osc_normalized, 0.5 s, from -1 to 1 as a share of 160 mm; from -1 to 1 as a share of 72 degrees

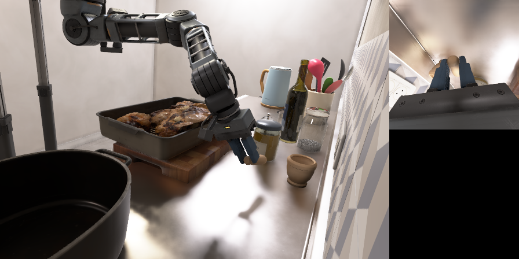R 754 -592 89, 53 -9 -85, -54 73 -42, 23. Camera 448 -1121 360, 27 90 -33, 96 -25 8

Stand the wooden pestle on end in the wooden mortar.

[0.293, 0.035, 0.332, -0.461, 0.206, 0.332, 0.56]
